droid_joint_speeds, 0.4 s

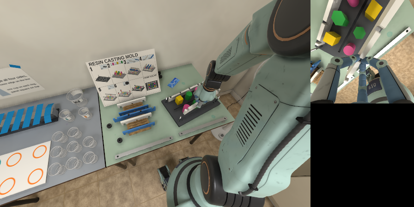R joints 28 9 132 6 27 134, 306 -172 948, 6 -5 -100, -97 -23 -5, 3, tips 0 -14 146, 1 4 144, -8 6 143. Torso joints 278. Base. Camera 38 186 1515, 51 -18 -84, -33 -94 0

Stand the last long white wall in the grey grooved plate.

[0.04, 0.05, 0.02, 0.00, -0.06, 0.08, 0.86, 0.000, 0.000, 0.000, 0.000, 0.000, 0.000, 0.000, 0.000, 0.000, 0.000, 0.000, 0.000, 0.000]
